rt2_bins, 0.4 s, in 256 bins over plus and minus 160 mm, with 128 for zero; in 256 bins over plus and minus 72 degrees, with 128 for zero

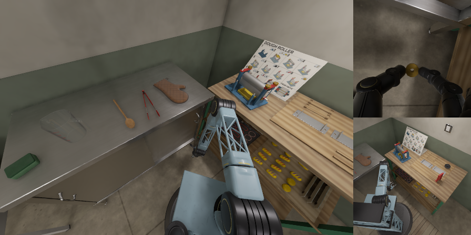R 548 168 243, 29 6 -96, 84 -50 22, 25, tips 0 -25 178, 30 124 157, 0 23 179, -30 125 156. Base. Head 17 52. Camera 24 244 1483, 59 17 -79, 29 -96 1

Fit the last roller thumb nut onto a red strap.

0 127 128 160 128 128 128 238 128 128 128 128 128 128 128 128 128 128 128 128 128 128 128 128 128
